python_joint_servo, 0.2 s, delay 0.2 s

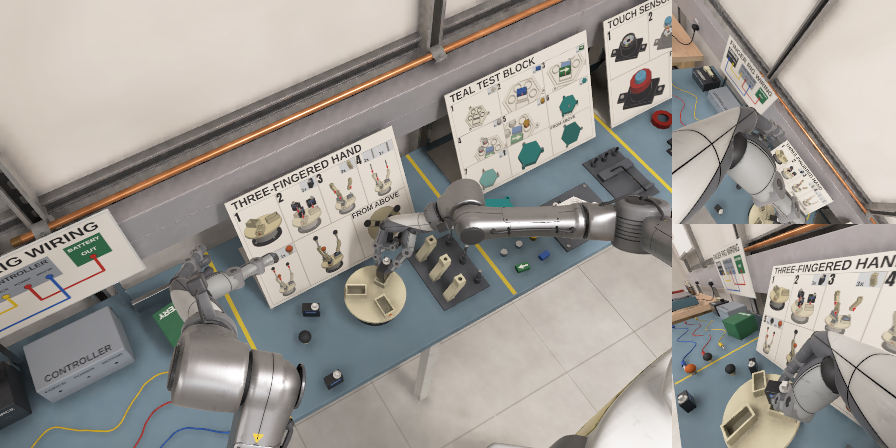R joints 39 31 -52 91 62 -38 40, 649 9 122, -25 62 -74, 93 38 0, 6, tips 16 35 134, 17 64 135, 7 49 68, -11 47 60. L joints 31 80 11 127 84 -76 125, 582 341 629, 41 -83 -38, -71 -55 44, 104, tips 9 10 133, 25 -112 135, 7 -113 135, -11 -113 131. Torso joints 873. Camera 130 446 1407, 44 -27 -85, -59 -81 -5
right.servo_j([0.674, 0.543, -0.904, 1.590, 1.079, -0.666, 0.702])
right.gripper.move(0.006)
right.move_thumb(0.016, 0.035, 0.134)
right.move_index(0.017, 0.064, 0.135)
right.move_middle(0.007, 0.049, 0.068)
right.move_ring(-0.011, 0.047, 0.060)
left.servo_j([0.534, 1.391, 0.186, 2.225, 1.475, -1.321, 2.174])
left.gripper.move(0.104)
left.move_thumb(0.009, 0.010, 0.133)
left.move_index(0.025, -0.112, 0.135)
left.move_middle(0.007, -0.113, 0.135)
left.move_ring(-0.011, -0.113, 0.131)
torso.move(0.873)

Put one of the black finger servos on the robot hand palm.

right.servo_j([0.668, 0.539, -0.904, 1.583, 1.076, -0.658, 0.700])
right.gripper.move(0.000)
right.move_thumb(0.019, 0.063, 0.122)
right.move_index(0.022, 0.035, 0.122)
